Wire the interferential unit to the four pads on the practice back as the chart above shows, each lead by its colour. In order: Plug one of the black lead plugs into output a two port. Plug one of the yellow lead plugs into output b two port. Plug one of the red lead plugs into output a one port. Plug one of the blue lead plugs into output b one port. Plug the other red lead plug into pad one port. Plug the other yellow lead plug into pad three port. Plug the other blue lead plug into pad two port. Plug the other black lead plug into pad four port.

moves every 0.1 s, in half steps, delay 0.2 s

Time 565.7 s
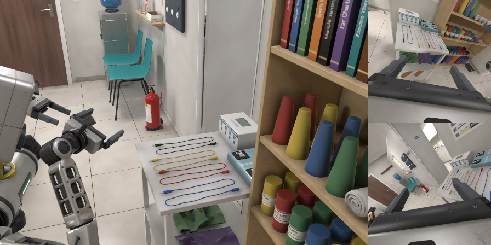C526 R440615482539507592582542462110e440669394 L383642541592539492496488401110e302683564

hold
R500496500 L500496500
R500486500e500486500 L500486500e500486500
R500472500e500472500 L500472500e500472500
R500458500e500458500 L500458500e501458502
R500450500e501450502 L500448500e500448504
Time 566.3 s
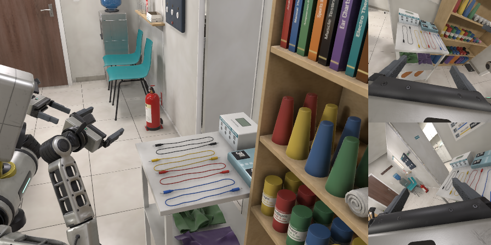C526 R440613482539507592582542462110e440668394 L383639541592539492496488401110e302681564

R500450500e501450502 L500450500e499448503
R500458500e501458502 L500460500e500460500
R500462500e500462500 L500462500e500464500
R500462500e500462500 L500462500e500462500
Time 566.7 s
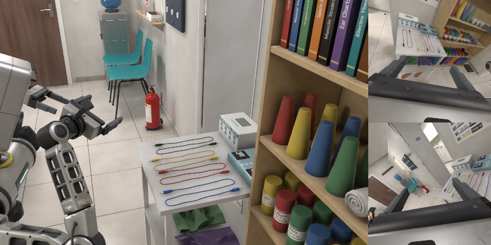C526 R440603482539507592582542462110e441658394 L383629541592539492496488401110e302671565

R500464500e500464500 L500464500e500464500
R500464500e500464500 L500464500e500464500
R500462500e500462500 L500462500e500462500
R500464500e500464500 L500464500e499464498
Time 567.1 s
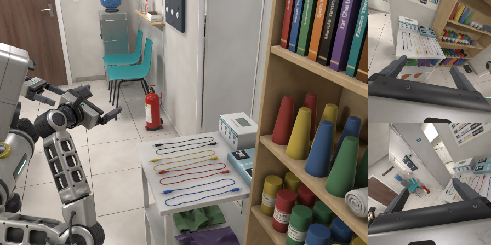C526 R440595482539507592582542462110e441650394 L383621541592539492496488401110e302663565

R500464500e500464500 L500466500e499466498
R500466500e500466500 L500466500e500466500
R500468500e500466500 L500466500e502466499
R500476500e498474497 L500474500e500476493
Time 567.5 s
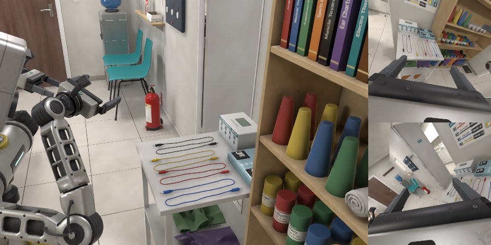C526 R440587482539507592582542462110e441642394 L383613541592539492496488401110e302655565

R500488500
hold
L500500500
hold
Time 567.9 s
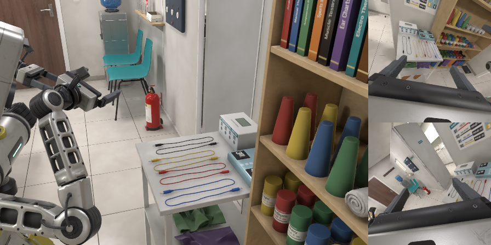C526 R440583482539507592582542462110e440636394 L383609541592539492496488401110e302650564

hold
hold
B506500499
B518500497
B532500494
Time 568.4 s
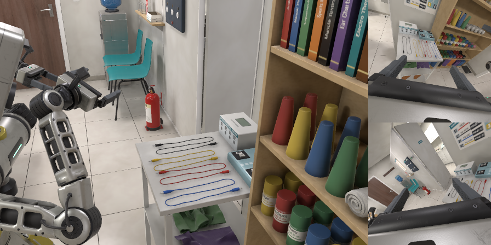C526 R440583482539507592582542462110e440637394 L383609541592539492496488401110e302650564

B544500491
B553499489
B560499488
B562499488
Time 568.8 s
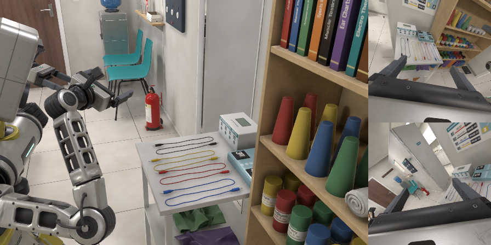C526 R452583482541507591582542460110e451637394 L396609542592539490495488401110e316650566

B561500488
B557500489
B550500490
B540499492
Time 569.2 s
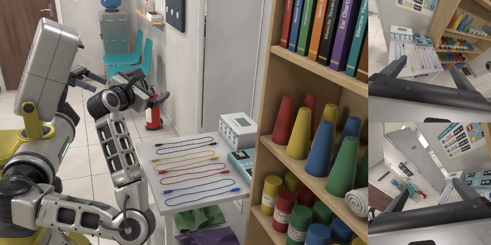C526 R479583481544507590580542458110e475637393 L425609543591539487491488401110e346650570

B528499495
B514500498
hold
hold
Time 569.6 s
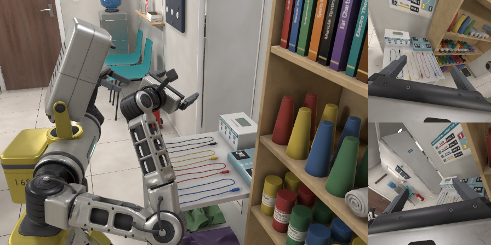C526 R498583479546507589579542456110e491637392 L446609542591539485489488401110e366650572

hold
hold
hold
hold
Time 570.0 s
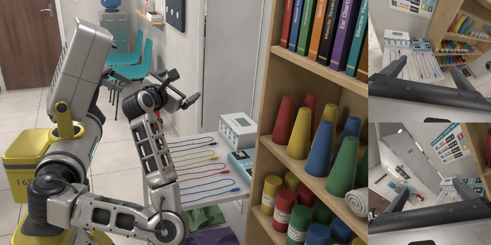C526 R498583479546507589579542456110e492637392 L446609543591539485488488401110e367650572

hold
L504498502
L511494510498498501500
L521488518498496504500
L533484526498496504500e514468522
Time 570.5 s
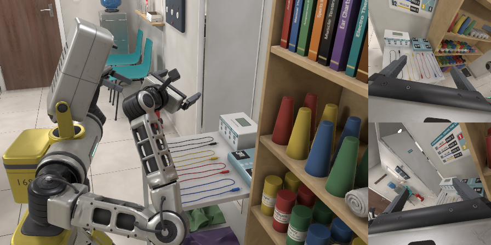C526 R498583479546507589579542456110e492637392 L446609543591539485489488401110e367650572

L546482535497494507500e521458529
L560484543495492508500e529450531
L573488549495488510500e533446534
L589496555495486510500e543446534
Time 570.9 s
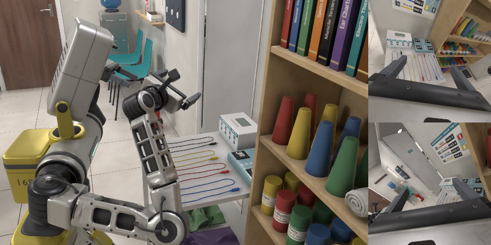C526 R498583479546507589579542456110e492637392 L453606548590542487492486401110e370643576

L604508560494486513500e557446538
L617524561495486515500
L624546562496484517500
L627568559497482518500
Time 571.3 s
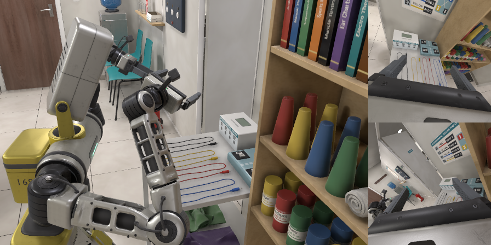C526 R498583479546507589579542456110e492637392 L472605560587549492502481402110e380631584

L625592556499482522500
L620614552502482522500
L607632546504484521500
L590644538507486522500
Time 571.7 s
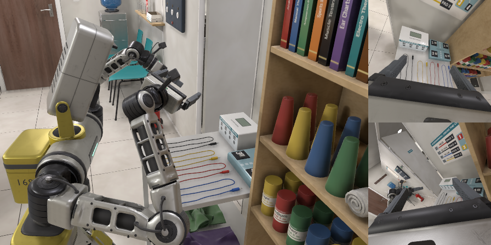C526 R498583479546507588579542456110e492637392 L498619573579562501516480403110e397624591

L573648530508488521500
L556648521510490520500
L538640516509492518500
L525626510508494516500
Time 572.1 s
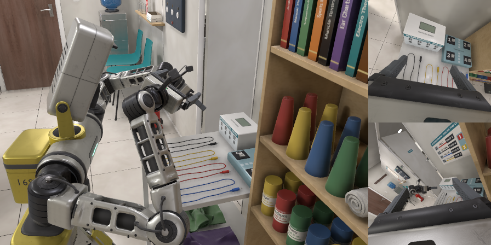C526 R498583479546507588579542456110e492637392 L518649581567574510529487405110e414627593

L513606506507496512500
L507582503506498510500e520530494
L503556501504498507500
L500532500502500503500
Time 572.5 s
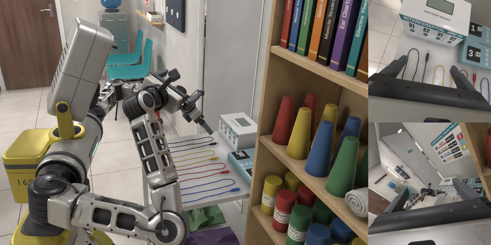C526 R498583479546507589579542456110e492637392 L525676583557580518534497406110e424634592

hold
hold
hold
L511504503500500500460
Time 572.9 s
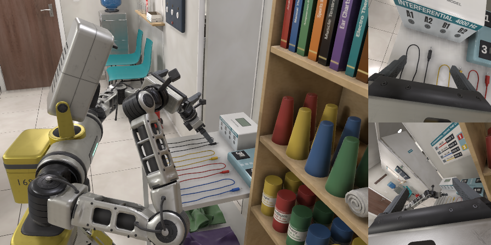C526 R498583479546507589579542456110e492637392 L525684584554582519534500406110e426637592

L521510508500500500460
L528516511500500500460
L531518511500500500460
L528522511
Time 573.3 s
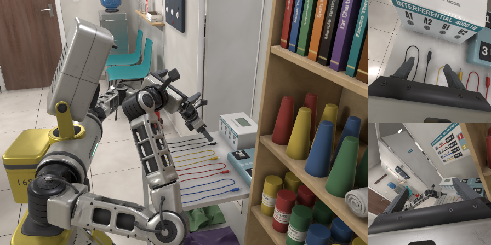C526 R498583479546507589579542456110e492637392 L527685584554582519534500406070e427638591

L525526510
L517530508
L509532504
L503528501
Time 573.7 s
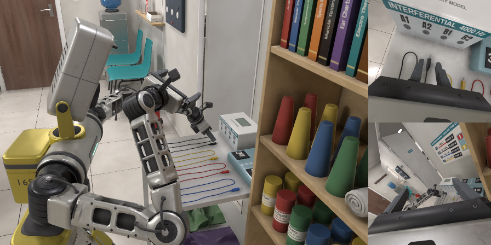C526 R498583479546507589579542456110e492637392 L533690587554582519534500406030e433642590

L500520500
L500512500
L500506500
hold
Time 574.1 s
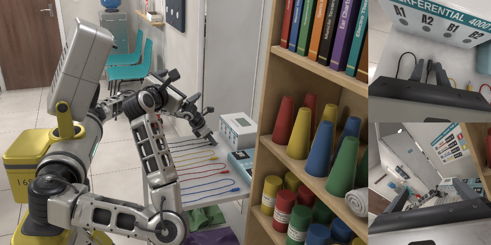C526 R498583479546507589579542456110e492637392 L534696587554582519534500406030e434644589

hold
L500500500500502500470
hold
L500500500500500500500
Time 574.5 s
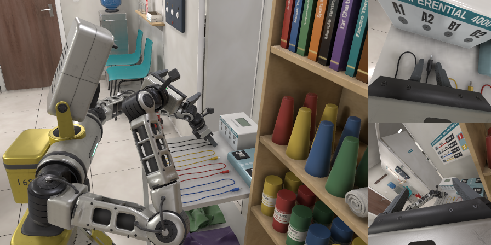C526 R498583479546507589579542456110e492637392 L534696587554582519534500406030e434645589

hold
hold
hold
L500488500
L500474500
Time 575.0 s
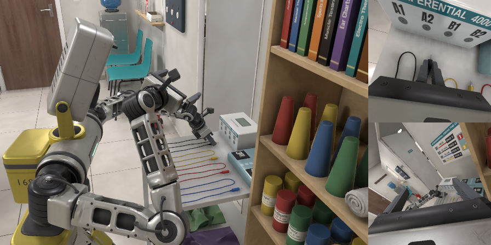C526 R498583479546507589579542456110e492637392 L534696587554582519534500406011e434645589

L502460511500502500500
L507458522
L512472535500504500500
L518490540500504500500
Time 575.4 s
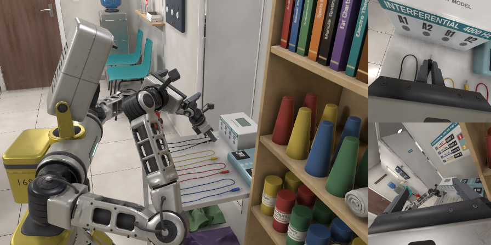C526 R498583479546507589579542456110e492637392 L535690589554582519533500406011e434643589

L522498531
L522500517
L516500507
L510500505
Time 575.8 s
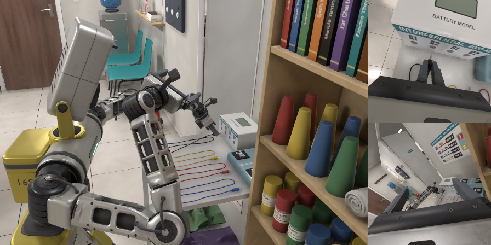C526 R498583479546507589579542456110e492637392 L539688596555582517531500405011e436643589

L507498503
hold
L502500499
hold
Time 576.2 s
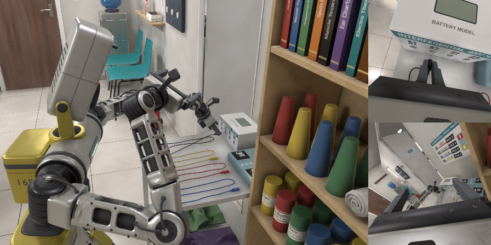C526 R498583479546507589579542456110e492637392 L541688596555582518531500405011e438644588

hold
L500500500500502500500
hold
hold
hold
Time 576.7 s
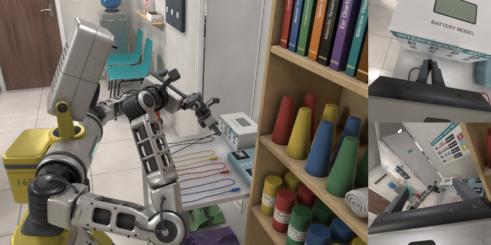C526 R498583479546507589579542456110e492637392 L541688596555582517530500405011e439644588

L504500502
L509500504
L511500503
L511500503
L511500503
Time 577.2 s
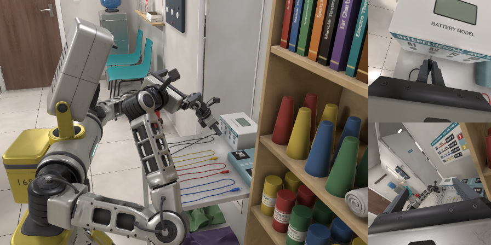C526 R498583479546507589579542456110e492637392 L542688597555582517530500405011e440645587

L512500504
L512500504
L515500505
L515500505
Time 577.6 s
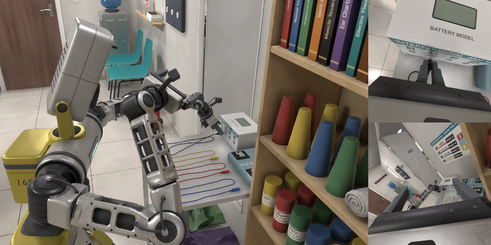C526 R498583479546507589579542456110e492637392 L544688597554582517530500405011e442645586

L518500505
L520500506
L521500508
L518500505
